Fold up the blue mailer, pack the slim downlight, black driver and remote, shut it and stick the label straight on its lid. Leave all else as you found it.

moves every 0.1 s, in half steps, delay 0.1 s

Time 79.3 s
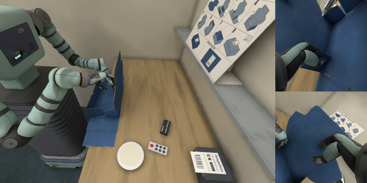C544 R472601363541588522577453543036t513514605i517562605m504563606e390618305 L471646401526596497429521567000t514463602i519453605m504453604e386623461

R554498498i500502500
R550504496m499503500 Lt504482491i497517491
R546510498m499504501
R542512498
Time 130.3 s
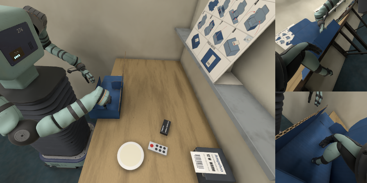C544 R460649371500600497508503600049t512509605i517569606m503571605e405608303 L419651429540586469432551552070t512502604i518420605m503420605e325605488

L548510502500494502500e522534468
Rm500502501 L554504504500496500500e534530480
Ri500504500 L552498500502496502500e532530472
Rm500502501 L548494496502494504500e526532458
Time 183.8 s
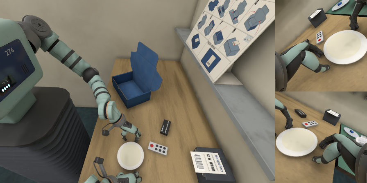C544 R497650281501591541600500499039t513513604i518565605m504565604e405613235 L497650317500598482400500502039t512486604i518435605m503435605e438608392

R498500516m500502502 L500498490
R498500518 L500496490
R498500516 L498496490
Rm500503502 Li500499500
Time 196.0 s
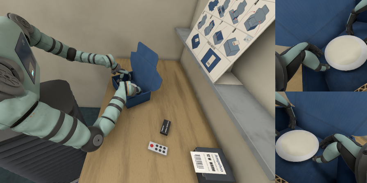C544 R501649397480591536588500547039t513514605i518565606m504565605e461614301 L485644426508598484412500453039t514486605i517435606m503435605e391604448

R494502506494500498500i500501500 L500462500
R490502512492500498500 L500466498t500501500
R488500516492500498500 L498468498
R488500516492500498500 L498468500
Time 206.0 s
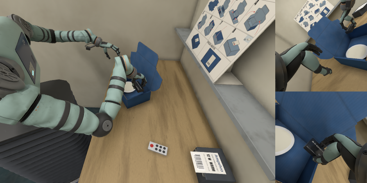C544 R506623390500600499590501543035t513514605i518561605m504562605e469606312 L464605446542590495410543510062t513498604i517424605m503424605e354583470

R494498506
R498496500502498500500
hold
hold
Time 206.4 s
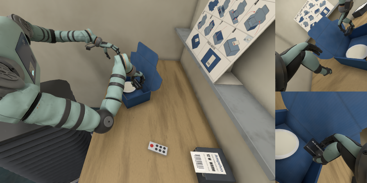C544 R505623393500600500588500547035t513514605i518561605m504562605e470605313 L464605446542590495410543510062t513498604i517424605m503424605e354584470

R494520496t502521495m500491498
R490544496
R494552496
R498552498
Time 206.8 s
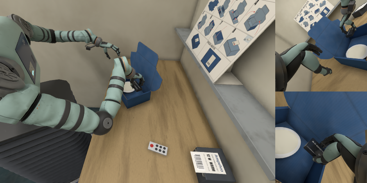C544 R504628393500600500588500548035t513514605i517561605m504561606e469607312 L464605446542590495410543510062t513498604i517424605m503424605e354584470

R498554496
R498554496
R500546498
R500538498
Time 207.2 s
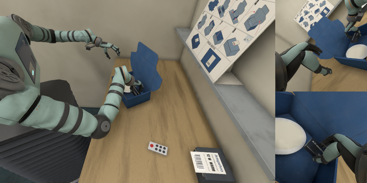C544 R504641393500600500588500548035t513514605i517561605m504561606e466609310 L464605446542590495410543510062t513498604i517424605m503424605e354583470

R498528498e502500496
R498520498t501519496i500487497m500492497
R500512496t501516497i500490498m500494498
Rt501511499i500494499m500496499
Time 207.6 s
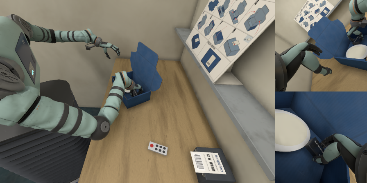C544 R504648393500600500588500548035t513513604i517560605m503561606e466609309 L464605446542590495410543510062t513498604i517424605m503424605e354584470

Rt500504500i500498500m500499500
Rt500499500i500501500m500501500
Rt500499500i500502500m500502500
Rt500498500i500502500m500502500
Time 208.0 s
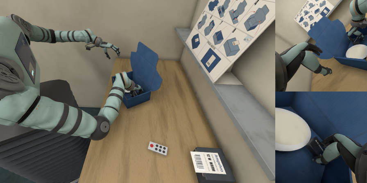C544 R504649393500600500588500548037t513512605i518561605m503562605e466609309 L464605446542590495410543510062t513498604i517424605m503424605e355584470

Rt500498500i500503500m500503500
Rt500497500m500503500
Rt500499500i500503500m500504500
Ri500503500m500504500
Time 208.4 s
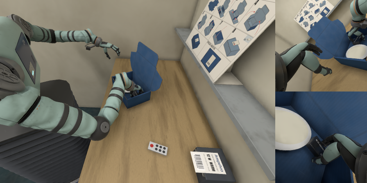C544 R504649393500600500588500548043t513510605i518565605m503565605e466610309 L464605446542590495410543510062t513498604i517424605m503424605e354584470

Rt500499500i500505500m500505500
hold
Rm500502500
R498492498
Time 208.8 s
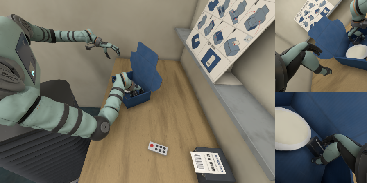C544 R504649393500600500588500548048t513509605i518569605m503570605e466610309 L464605446542590495410543510062t513498604i517424605m503424605e354584470

R498470498
R498446498i500501500
R500428498
R500416498t500499500m500501500
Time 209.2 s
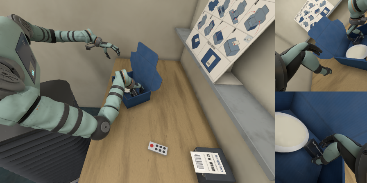C544 R504643393500600500588500548050t513508605i518570605m503570605e467609309 L464605446542590495410543510062t513498604i517424605m503424605e354584470

R498412498e514482520
R498416498e516480522
R500448498
R500482498
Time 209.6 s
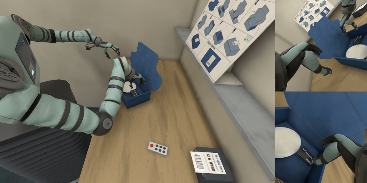C544 R504625393500600500588500548051t513508605i518571605m503571605e469606313 L464605446542590495410543510062t513498604i517424605m503424605e354584470

hold
R498498498
hold
hold
R512498456500490500500t500499500i500501500m500501500
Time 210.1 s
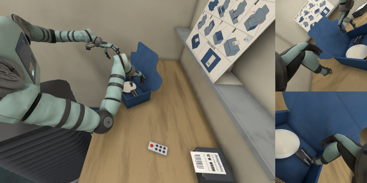C544 R504623393500600500588500548051t513507605i518571605m503571605e469606313 L464605446542590495410543510062t513498604i517424605m503424605e354584470

R524498416500480500500t500498500i500502500m500502500
R528498402500478500500
R528498400500478500500t500498500i500502500m500502500
R528498402500476500500
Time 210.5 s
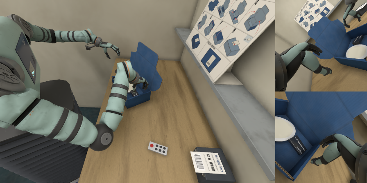C544 R509623376500600500581500559054t513506605i518572605m503573605e471606298 L464605446542590495410543510062t513498604i517424605m503424605e354584470

R526498402500476502500t500498500i500502500m500502500
R526500404500478502500
R528500404500478500500t500498500i500502500m500502500
R528498404500478500500
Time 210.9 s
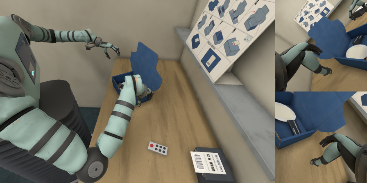C544 R515623355500600500568500573058t513504605i518574605m503575605e471603276 L464605446542590495410543510062t513498604i517424605m503424605e354584470

R526498404498478500500t500498500i500502500m500502500
R526500404498478500500
R528500404500478500500t500498500i500502500m500502500e480476446
R528498406500476500500e480480454
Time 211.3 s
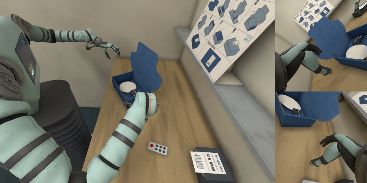C544 R521623333500600500555500584061t513503605i518576605m503577605e467596258 L464605446542590495410543510062t513498604i517424605m503424605e354584470

R526500406500476500500t500498500i500502500m500502500e484478462
R524502408498478500500e488480470
R522508416498480500500
R516528444498486500500
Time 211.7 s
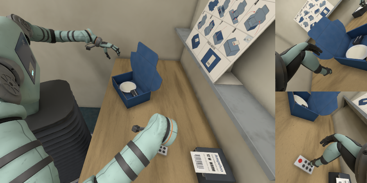C544 R527624313500600500539500592065t513501605i518578605m503578605e462592249 L464605446542590495410543510062t513498604i517424605m503424605e355583470

R506550472498494500500
R502560488
R500558498500500500500
R498538500
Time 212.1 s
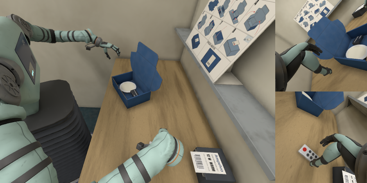C544 R529636306500600500535500594065t513500605i518578605m503579605e460595249 L465605446542590495410543510062t513498604i517424605m503424605e355584470

R496516500
R496504500
hold
hold
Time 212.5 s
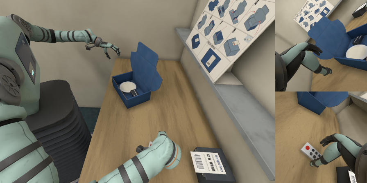C544 R529640307500600500535500594065t513500605i518578605m503579605e459597251 L464605446542590495410543510062t513498604i517424605m503424605e355584470

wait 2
R500512498500502500500t500501500i500498500m500499500
R502528496t500506501i500495501m500498500
R502530496500502500500t499500500i500499500m501500500
R502526498t500505500i500496500m500498500
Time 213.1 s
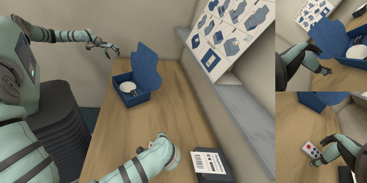C544 R530644306499600500535500594063t513502605i518576605m503578605e459599252 L464605446542590495410543510062t513498604i517424605m503424605e355584470

R498524500t500498500i500500499m500498500
R498520500t500501500i500499500
R498510500t500509500i500494500m500495500
Rt500498500i500500501m500499500
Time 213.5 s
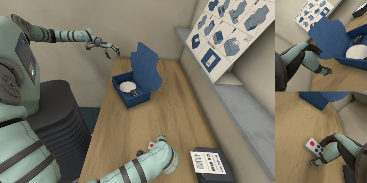C544 R530650306499600500536500593060t513503605i518574605m503576605e458601254 L465605446542590495410543510062t513498604i517424605m503424605e355584470

Rt500503500i500497500m500498500
Rt500496499i500504500m500502500
Rt500498499i500500499m500497500
Rt500503500i500495500m500492500
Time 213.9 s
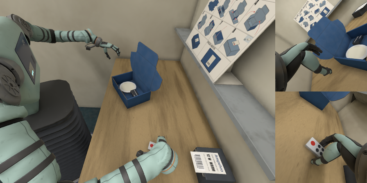C544 R530650306500600500536500593055t513506605i518573606m503574605e458601254 L464605446542590495410543510062t513498604i517424605m503424605e355584470

Rt500510500i500489500m500488500
Rt500511500i500488500m500488500
Rt500510500i500493500m500495500
Rt500505500i500494500m500494500
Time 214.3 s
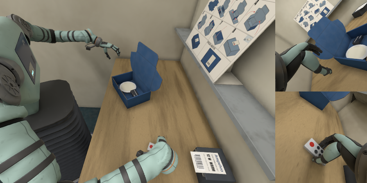C544 R530650306500600500536500593038t513513605i518563606m503563606e458601254 L464605446542590495410543510062t513498604i517424605m503424605e355584470

Rt500505499i500495499m500498499
Rt501513497i499490497m500495498
Rt502521495i499487496m500494497
Rm500494498
Rt502522495i500486497m500492498
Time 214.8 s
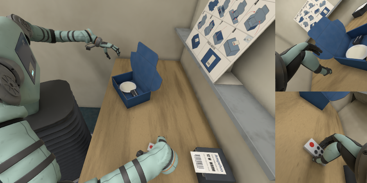C544 R530650306500600500536500593035t513513604i517561605m503561605e458601254 L465605446542590495410543510062t513498604i517424605m503424605e355584470

hold
hold
R498478500
R498456500e504490490
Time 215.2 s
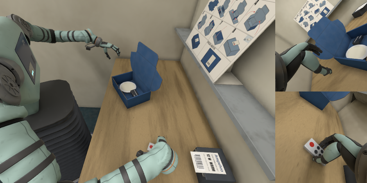C544 R530650306500600500536500593035t513514604i518561605m503561605e458601254 L464605446542590495410543510062t513498604i517424605m503424605e355584470

R498440500e506482486
R498428500e512472482
R498420500500500500500
R496420504500502500500
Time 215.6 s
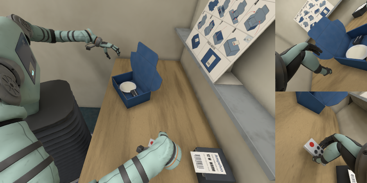C544 R530638306500600500536500593035t513514604i518561605m503561605e459597251 L465605446542590495410543510062t513498604i517424605m503424605e355584470

R490436524500506500500
R482456548500508500500
R474476570502512500500
R466490586502516500500e512518528
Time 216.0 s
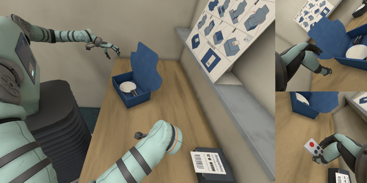C544 R528625312500600499540501592035t513514604i518561605m503561605e462591248 L464605446542590495410543510062t513498604i517424605m503424605e355584470

R464496590500516500500e514524538
R464496590500516500500e518524544
R464496592502516500500e520524550
R464496592502516500500e520526556
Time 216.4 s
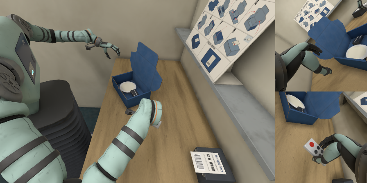C544 R521624331500600499551501586035t513514604i518561605m503561605e465595256 L465605446542590495410543510062t513498604i517424605m503424605e355584470

R464496590502518500500t501521495e520526564
R466496590500518500500e518526572
R464496590500516500500
R464494590502516500500
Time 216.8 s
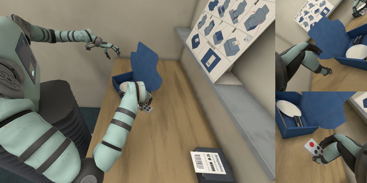C544 R513624352500600499562501578035t513514604i518561605m503561605e470601270 L464605446542590495410543510062t513498604i517424605m503424605e355584470

R464496590502516500500
R464496590500518500500
R464496590500518500500
R466496590500516498500
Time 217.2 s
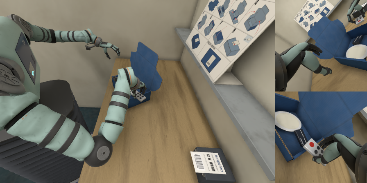C544 R506624373499600499572501569035t513514604i518561605m503561605e472605289 L464605446542590495410543510062t513498604i517424605m503424605e355584470

R466496590502516498500
R464496588502516500500
R464494588500516500500
R464494588500516498500e496472586
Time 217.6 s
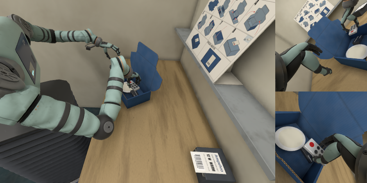C544 R498624394499600500580501559035t513514604i518561605m503561605e470606311 L464605446542590495410543510062t513498604i517424605m503424605e354584470

R466496582502516498500e512454574
R472496572502514500500e504458566
R482496546502508500500
R492496520502504500500
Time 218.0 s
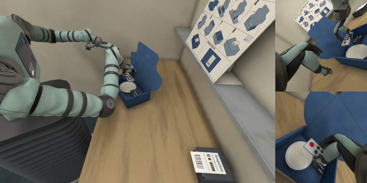C544 R491623413500600499587500549035t513514604i518561605m503561605e470598329 L464605446542590495410543510062t513498604i517424605m503424605e354584470

R498498504
hold
hold
hold
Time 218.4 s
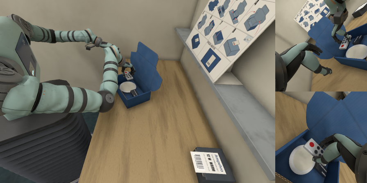C544 R490623416500600500588500548035t513514604i518561605m503561605e469597332 L464605446542590495410543510062t513498604i517424605m503424605e355584470

hold
hold
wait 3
R500522496
R498548496
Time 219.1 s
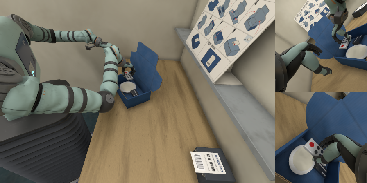C544 R490624416500600500588500548035t513514604i518561605m503561605e469597331 L464605446542590495410543510062t513498604i517424605m503424605e354584470

R498558496
R498558496
R500550496
R498544498e500502498
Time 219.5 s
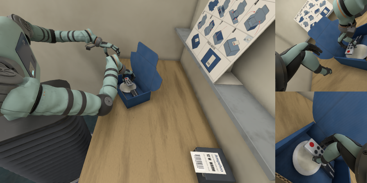C544 R490637416500600499588500548035t513514604i518561605m503561605e467600330 L464605446542590495410543510062t513498604i517424605m503424605e355584470

R498534498
R500522496t500519496i499487497m501493499
R500510496t500516497i499489498m501494499
R500500498t500511498i500492498m500496499
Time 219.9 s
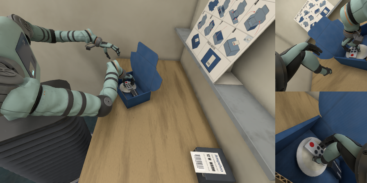C544 R490645415500600500588500548035t512514604i518561605m503561605e467601329 L464605446542590495410543510062t513498604i517424605m503424605e355584470

Rt501504500i500497500m500498500
Rt501500500i500501500m499500500
Rt501499500i500502500m500501500
Rt500501500i500501500
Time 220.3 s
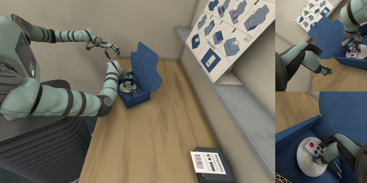C544 R490645416500600500588500548038t513512605i518562606m503562606e467601329 L464605446542590495410543510062t513498604i517424605m503424605e355584470

Rt500501500m500501500
Rt500497500i500503500m500504500
Rm500505500
Rm500504499
Rt500500499m500501500
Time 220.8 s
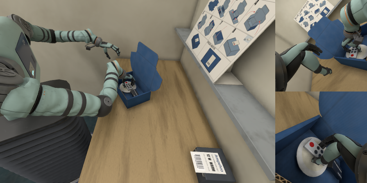C544 R490645416500600500588500548044t513509604i518565606m503566606e467601329 L464605446542590495410543510062t513498604i517424605m503424605e355584470

Rt500499500i500504500m500503500
Ri500505500m500503500
Ri500504500m500503500
hold
R498494498
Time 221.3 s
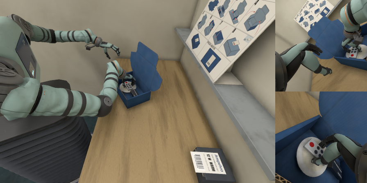C544 R490645416500600500588500548049t512508604i518570606m503569605e467601329 L464605446542590495410543510062t513498604i517424605m503424605e355584470

R498476498
R498454498m500501500
R500438496
R500430496i500501500
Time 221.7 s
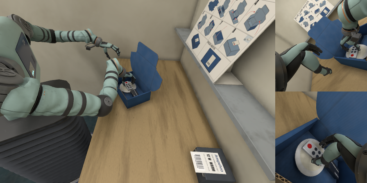C544 R490640416500600500588500548050t513508604i518570606m503570605e467600329 L464605446542590495410543510062t513498604i517424605m503424605e355584470

R498424498
R498428498e510480514
R498456498
R500484498
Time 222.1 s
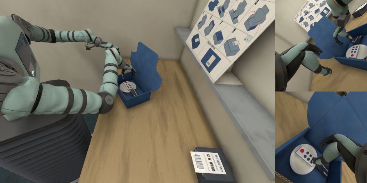C544 R490624416500600500588500548051t513508604i518571606m503571605e469598331 L464605446542590495410543510062t513498604i517424605m503424605e354584470

hold
hold
R492492456504490494500t500501500e520512450 L516464476502492500500t500498500i500502500m500502500
R484488414510478490500i500498500m500499500e530526398 L534434456502482498500t500494500i500503500
